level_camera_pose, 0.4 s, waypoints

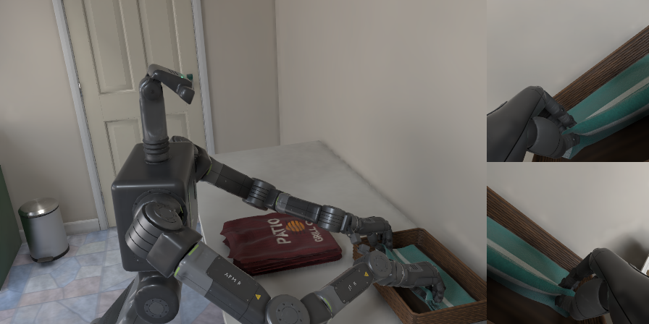R 442 805 981, 43 90 10, 87 -44 20, 3, tips 17 33 126, 23 50 125, 9 51 127, -13 47 121, -28 49 110. L 394 805 1200, 43 90 10, -87 44 -20, 2, tips 15 -33 125, 21 -51 126, 2 -49 126, -12 -47 122, -27 -49 109. Base. Camera 1667, -2 38 93, 100 7 0
R611701495543590510587456520003t500500500i500500500m500500500r500500500l500500500 L599701550543590510413544480002t500500500i500500500m500500500r500500500l500500500 B500500500

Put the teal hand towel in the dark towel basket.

R610702495544589510587455520000t502538483i496483492m497488494l500501500 L598702550544589510413545480000t504464484i497520491m503510495l500499500
